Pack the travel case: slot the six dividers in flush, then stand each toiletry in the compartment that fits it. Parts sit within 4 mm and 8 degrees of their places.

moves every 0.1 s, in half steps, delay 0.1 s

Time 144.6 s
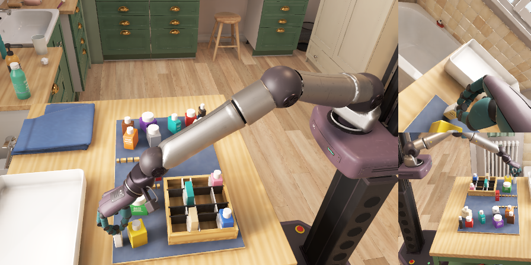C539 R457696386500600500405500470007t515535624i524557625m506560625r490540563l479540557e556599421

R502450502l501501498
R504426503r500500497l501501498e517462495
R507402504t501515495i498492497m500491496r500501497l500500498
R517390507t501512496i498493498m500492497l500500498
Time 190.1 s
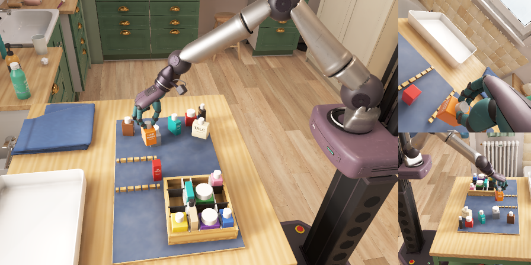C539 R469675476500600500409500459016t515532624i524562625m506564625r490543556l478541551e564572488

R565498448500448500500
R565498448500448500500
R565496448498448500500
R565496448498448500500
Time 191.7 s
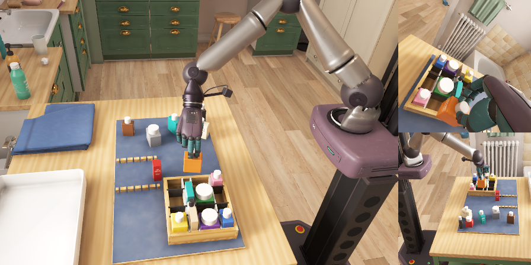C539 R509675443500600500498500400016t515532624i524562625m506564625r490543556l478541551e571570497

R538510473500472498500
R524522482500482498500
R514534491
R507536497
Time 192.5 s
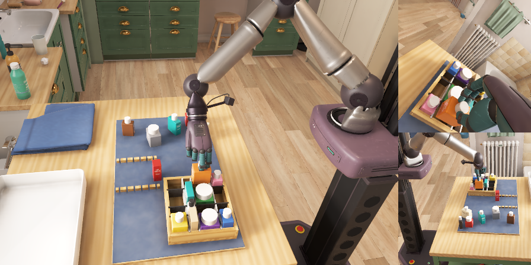C539 R515682439501600500515500401016t515532624i524562625m506564625r490543556l478541551e567574496

hold
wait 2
R502500502498502502500
R503502505496504501500
R505506507492506498500
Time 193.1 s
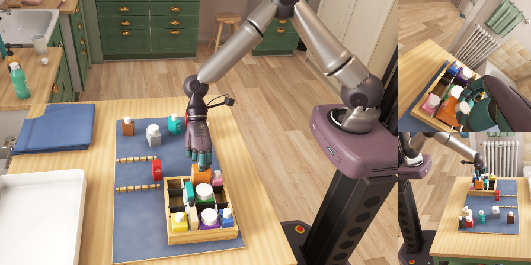C539 R515682439500600500515500401016t515532624i524562625m506564625r490543556l478541551e567574497

R505510505
R504512503
R502512500
R502512500
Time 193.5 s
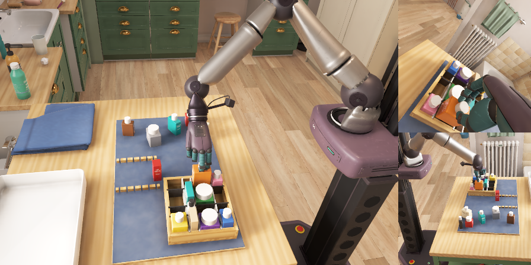C539 R515684439501600497512497401016t515532624i524562625m506564625r490543556l478541551e567576499

R502514500
R502514500
R502514500
R502514500
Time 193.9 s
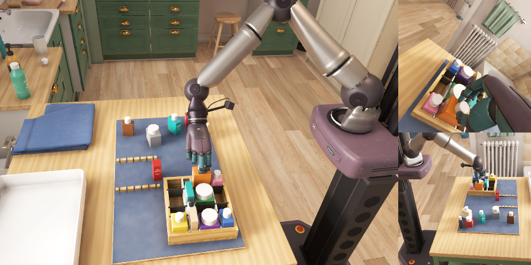C539 R515686439501600497512497401016t515532624i524562625m506564625r490543556l478541551e566577499

R502514500
R502514500
R502514500t500516495m500491496
R504514501
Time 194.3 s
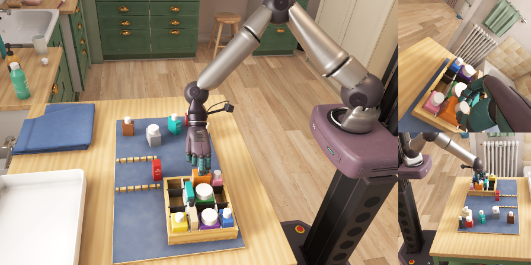C539 R515688439501600497512497401016t515532624i524562625m506564625r490543556l478541551e565579500

R502514500
R502514500
R502514500
R502512500
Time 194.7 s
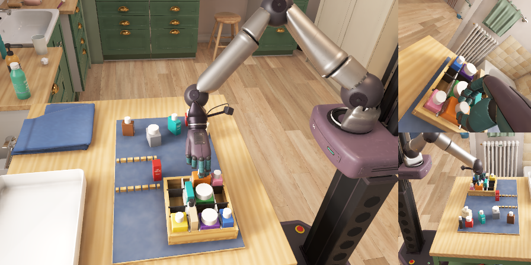C539 R515691439501600497512497401016t514532624i524562625m506564625r490543556l478541551e564581500

R502512500
R502508500
hold
Rt501510498i499496499m500494498
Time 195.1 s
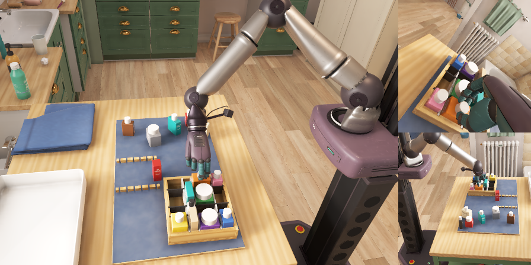C539 R515693439501600497512497401016t514532624i524562625m506564625r490543556l478541551e563582500

Rt500502500i500499500m500499500
Rt500498500i500502500m500502500
Rt500496500i500504500m500504500
Rt500495500i500505500m500505500
hold
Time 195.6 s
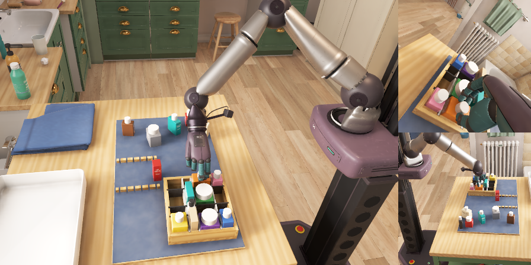C539 R515693439501600497512497401023t514528624i524566625m506568625r490543556l478541551e563582500

Rm500501500r500499502l500499501
Rt501499500i500501500r500498506l501498505
Rt501499500i500501500r500499504l500499504
R502494498r500497504l500499503
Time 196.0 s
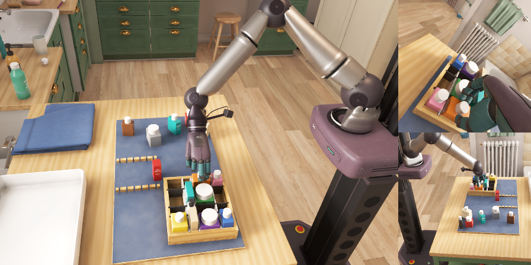C539 R515693439501600497512497401027t514526624i524568625m506569626r490542559l478540554e563582500

R502486498r500498504l500500502
R502474500
R502460500l501500502
R502452509r500500502
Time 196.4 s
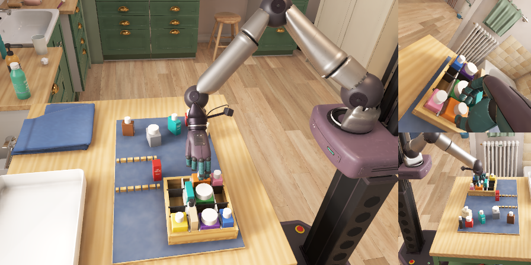C539 R515690439501600497512497401028t515525624i524569625m506569626r490540564l478540557e564580500

R502458521500498500500l500500502
R502470543500496500500t500498500i500502500m500502500l500500502
R500484569500492500500r500501501
R501492596502490500500
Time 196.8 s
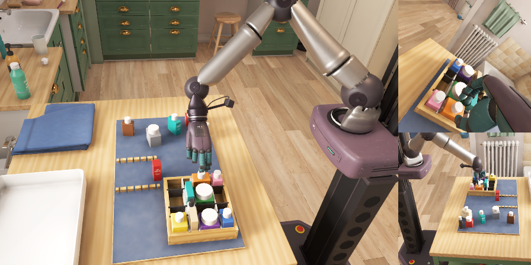C539 R515685443501600497514497401030t515524624i524570625m506570626r490539565l478540559e567577501

R501496618502486500500
R502498631502486500500
R501498639502484500500
R501500639502484500500
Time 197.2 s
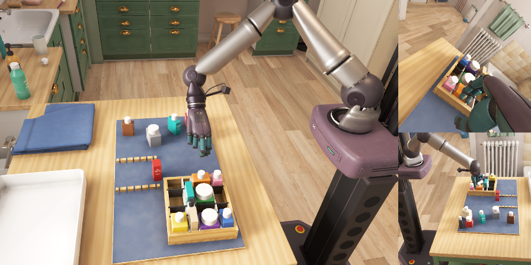C539 R515684464500600498521498402032t514523624i524571626m506571626r490540566l478540559e571578509

R503500639502484500500
R503500639502484500500
R502498641502484500500
R501500639502486500500
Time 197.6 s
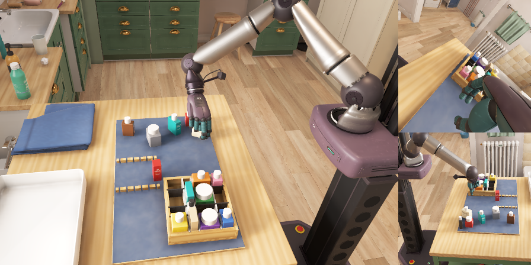C539 R515685486500600498530498405032t514523624i524571626m506571626r490540566l478540559e574582515

R502498635504486501500
R502502623504486501500
R502510602502488500500
R503518578502492500500
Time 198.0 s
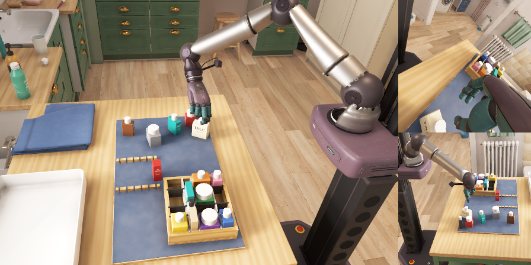C539 R514685505500600499536499407032t514523624i524571626m506571626r490540566l478540559e575586519

R502522549
R503520525502496500500
hold
hold
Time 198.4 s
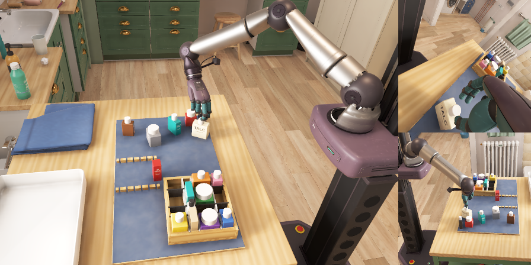C539 R514688513500600500539500408032t514523624i524571626m506571626r490540566l478540559e574592521

hold
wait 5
R503504496
R503512496
R502522498
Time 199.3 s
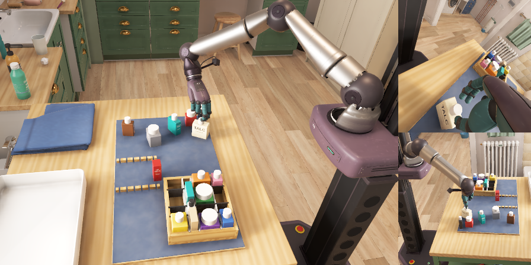C539 R515689513500600500540500408032t514523624i524571626m506571626r490540566l478540559e574592521

R502528498
R502526498
R502520498t501506500i500493500m500493500
R502512498t501512500i500487500m500487500
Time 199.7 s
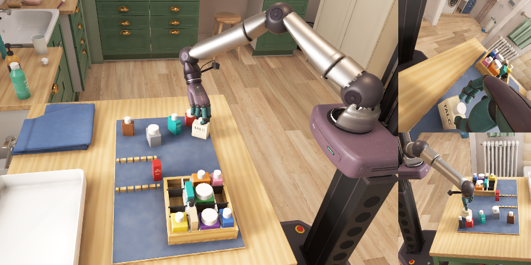C539 R514694513500600500540500408030t515524624i524569626m506570626r490540566l478540559e573595522

Rt501503500i500497500m500498500
Rt501508498i499497499m500497498r500500499
Rt501514496i498495498m500496497r500500497l501500498
Rt501516495i499493497m500493497
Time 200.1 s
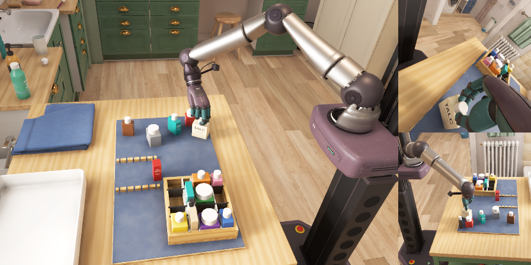C539 R514694513500600500540500408018t515530624i524564625m506564625r490540566l478540559e573595522

Rt501511497i499494498m500495498r500500497l501501497
Rt501511497i499494498m500494498r500500497
Rt501511497l500500498
R502498498t501512496i499493498r500500497l500500498
R502490498t501513496l500500498
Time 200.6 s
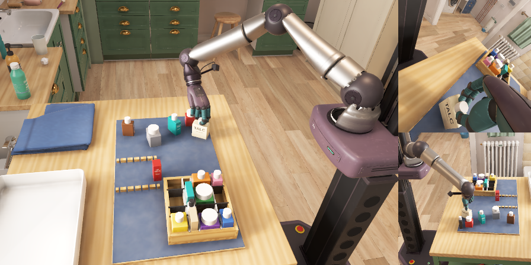C539 R514694513500600500540500408016t515531624i524563625m506563625r490540561l479540555e573596522

R502480498r500501497l500501498
R503460495500502500500m500493498r500501497l500501498
R504440489500504500500t501514496l500501498
R506416471500510500500r500501498l500501498
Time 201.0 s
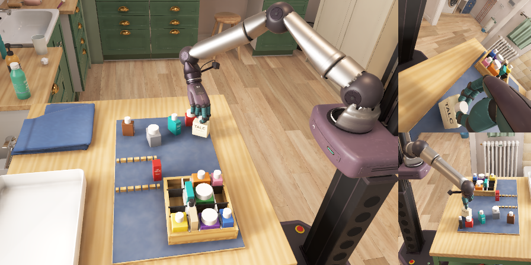C539 R515691513500600500539500408016t515532624i524563625m506563625r490541558l478541553e573594521

R510402449500518500500t501516495i499492498m499492497
R516396422500528500500r499501499
R520400400500536500500r499501499
R523416382500542500500t502516495r499502499
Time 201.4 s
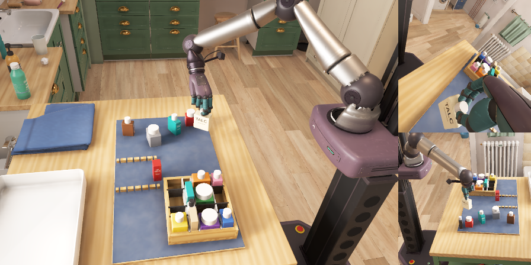C539 R516677505500600500530500404016t515532624i524563625m506563625r490542556l478542551e578583519

R525434374498544500500
R526458369498546500500
R528476369498548500500
R528490369500548500500e529438447
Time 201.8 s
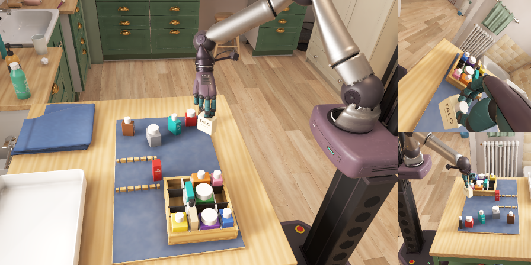C539 R519667485500600500506500400016t515532624i524563625m506563625r489543556l478542551e586568513

R528496369500548500500
R526498369500548500500
R526498369498548500500
R526498371498548500500
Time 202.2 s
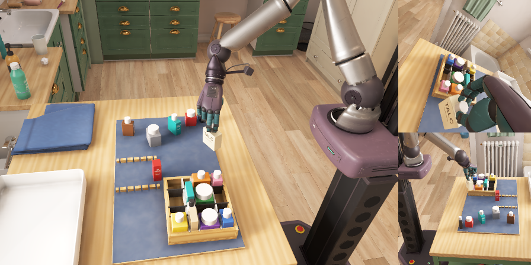C539 R523666461500600500476500403016t515532624i524563625m506563625r489543556l478542551e591557502

R528498371500548502500
R528498371500548502500
R527500373500546502500
R525506387500542500500
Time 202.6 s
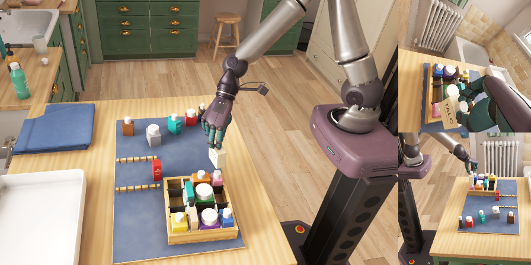C539 R527666443500600500455500411016t515532624i524563625m506563625r489543556l478542551e593552495

R521518402500536500500
R516534430500526500500
R511552453500518502500
R507560475
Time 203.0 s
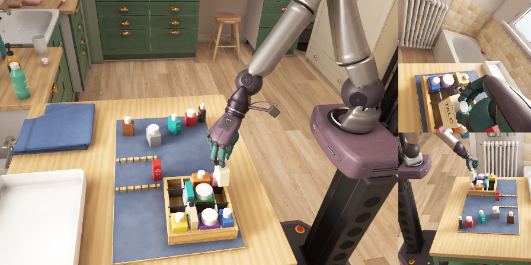C539 R530671428501600500438501421016t515532624i524563625m506563625r489543556l478542551e588551486

R504562489
R503550496t501516495i498492497m500491496
R504536499
R502520500
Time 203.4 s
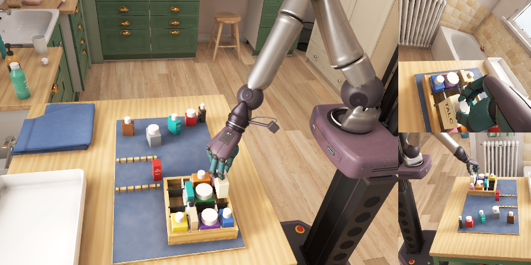C539 R530680426500600500437500423016t515532624i524563625m506563625r489543556l478542551e580558491

hold
hold
hold
hold
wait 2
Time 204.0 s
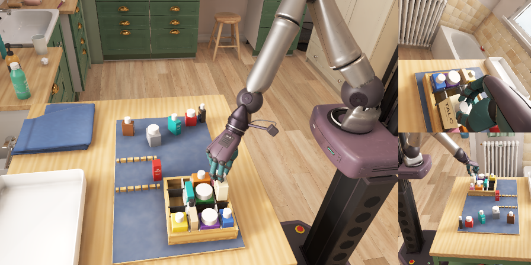C539 R530681426500600500437500423016t515532624i524563625m506563625r489543556l478542551e579559491

R504498503
hold
hold
R502498502
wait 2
R502502502
R504506503501498504500
R504510503501498506500
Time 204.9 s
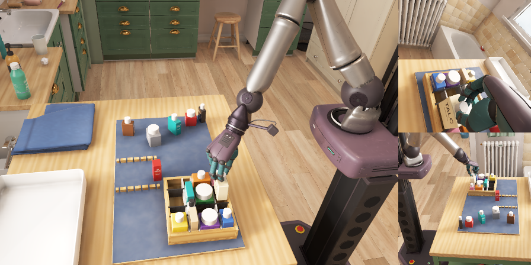C539 R530681426500600500437500423016t515532624i524563625m506563625r489543556l478542551e579559492

R504510501
R504512501
R502512500
R502514500
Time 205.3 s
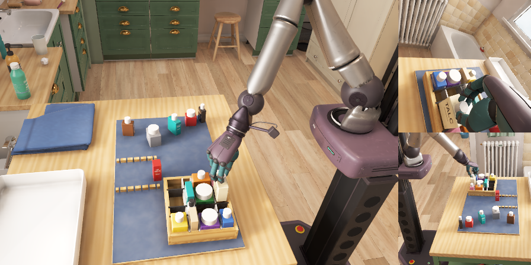C539 R530683427497600501437499422016t515532624i524563625m506563625r489543556l478542551e577563495

R502514500
R502514500
R502514500
R502514500
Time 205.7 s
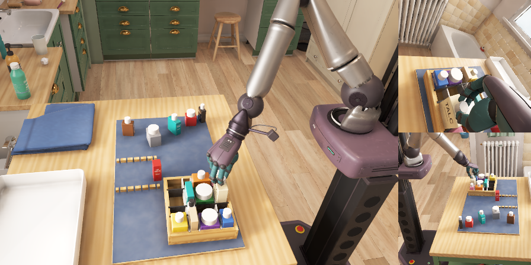C539 R530686427497600500437499422016t515532624i524563625m506563625r489543556l478542551e575565496

R502514500
R502514500
R502514502
R502514500
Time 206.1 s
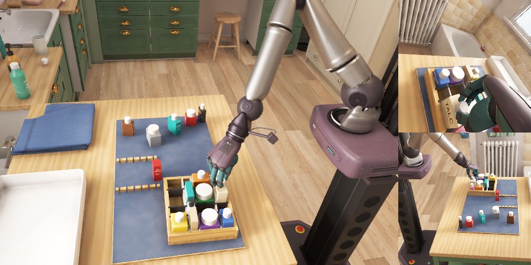C539 R530688427497600500437499422016t515532624i524563625m506563625r489543556l478542551e573568497

R502514500
R502514500
R502514500
R502512500
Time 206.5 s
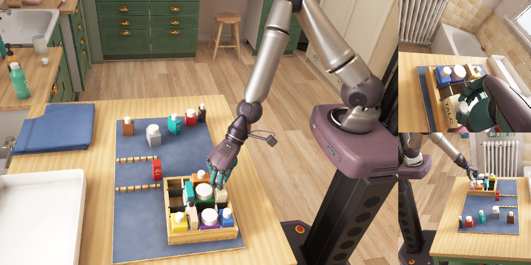C539 R530690427497600501437499422016t515532624i524563625m506563625r489543556l478542551e571570498

R502510502
R502506502
R502504500t500514495i499493498m500492496
Rt500507498i500497499m500496498
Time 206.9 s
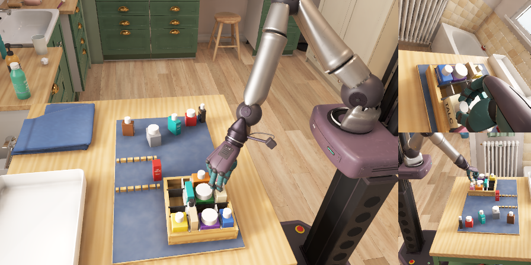C539 R530692427497600501437499422016t515532624i524563625m506563625r489543556l478542551e570572499

R502500500t500499500i500501500m500501500
Rt500498500i500503500m500503500
Rt500496500i500505500m500505500
hold
Rt500497500i500502500
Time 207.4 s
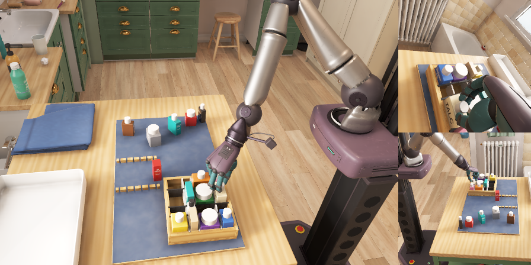C539 R530693427497600501437499422023t515528624i524567625m506567625r489543556l478542551e570572499

Rt500498500r500499502l500500503
Rt500498500r500498506l501498505
R502498500i500501501r500498504l501497506
R502492500m501501501r500498506l500499503
R502482502500502500500r500499505l500500502
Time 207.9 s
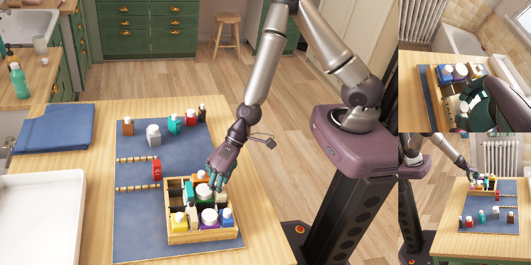C539 R530693427497600500437499422027t515526624i524568625m506568625r490541560l478540556e570572499

R494472509500506500500l500500502
R486462518500514500500
R475466534500524500500r500500501
R464476546500534500500t500497501i500502500m500502500l501500501e523478498
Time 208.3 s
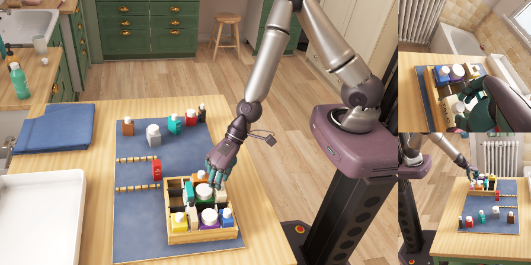C539 R529689428497600501435499424028t515525624i524569626m507569626r490540565l478540558e573568498

R456488558500542500500t500489501i500510500m500510500e515490505
R448496565500548500500e509494504
R446498569500550500500l500499501e504496499
R444498568500552500500e501496494
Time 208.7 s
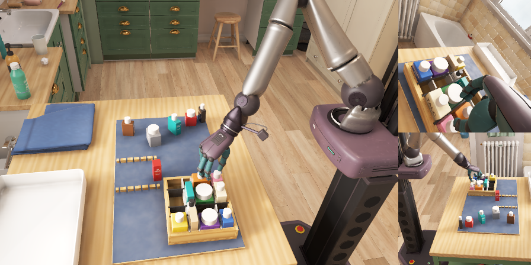C539 R523686436498600501421499439044t515518625i524577626m507577626r490540566l479540559e576565498

R446498569500552500500e498496489
R444498568500552500500e497496485
R445500571500552500500e493496482
R444498568500550500500e490496478
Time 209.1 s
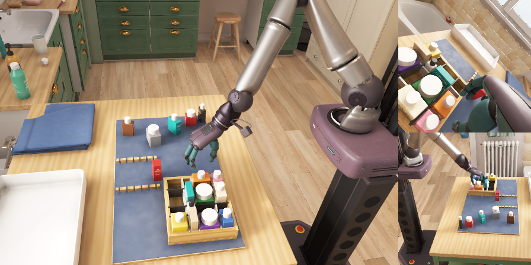C539 R512687448499600501406499467049t515515625i524579626m507579626r490540566l478539560e576564496

R446498569500550500500e489496475
R446498569500552500500e485498473
R445498571500552500500e483500472
R446498569500552500500e481504472
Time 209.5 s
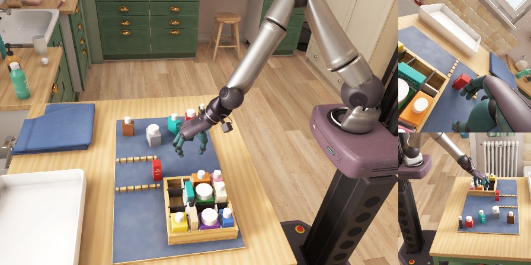C539 R504687457499600501400499491049t515515625i524579626m507579626r490540566l478539560e574564493

R446498569500552500500e479508473
R446498569500550500500
R444498568500550500500
R444498568500552500500
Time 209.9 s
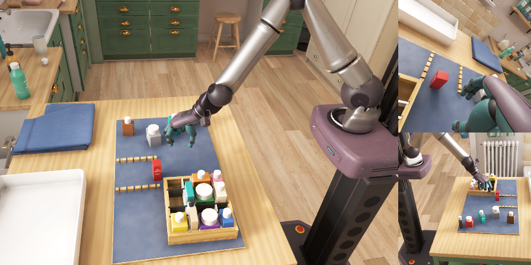C539 R494687470500600501403500522049t515515625i524579626m507579626r490540566l478539560e571565489

R446498569500552500500
R446498569500552500500
R445498571500552500500
R446500569500552500500
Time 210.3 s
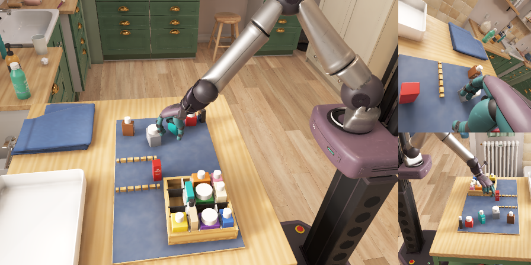C539 R486686479500600500411500546049t515515625i524579626m507579626r490540566l478539560e567568488

R446498569500550500500
R446498567500550500500
R449500563500548500500
R454502558500544502500
